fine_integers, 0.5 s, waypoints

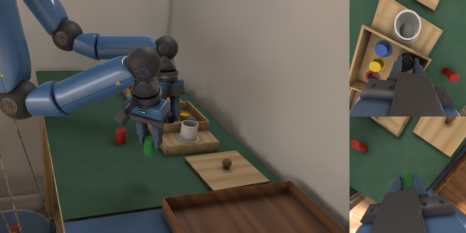R 441 -335 111, 22 22 -95, 72 -70 1, 31. L 579 -97 57, 8 -23 -97, -95 -31 -1, 31. Base. Camera 156 -1178 563, 35 85 -39, 94 -33 11
44103,-33463,11139,-27558,-11692,-4369,3103,57897,-9710,5715,24147,-17587,3037,3109,0,0,0

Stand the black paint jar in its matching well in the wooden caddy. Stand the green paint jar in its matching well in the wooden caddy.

44076,-33473,11174,-27558,-11691,-4371,2764,57866,-9678,5471,24149,-17586,3037,2749,-8,5,0
